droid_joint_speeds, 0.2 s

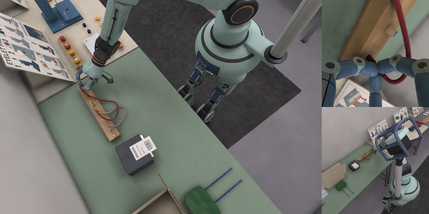R joints 31 48 100 -48 -30 28, 597 -282 47, 75 -6 -66, 66 -4 75, 0, tips 0 -5 131, 8 5 134, -8 5 134. Torso joints 277. Base. Camera 602 326 856, -24 -33 -91, -76 65 -4

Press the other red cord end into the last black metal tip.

[0.00, 0.02, 0.00, 0.02, -0.01, -0.03, 0.92, 0.000, 0.000, 0.000, 0.000, 0.000, 0.000, 0.000, 0.000, 0.000, -0.001, 0.000, 0.000, 0.00]
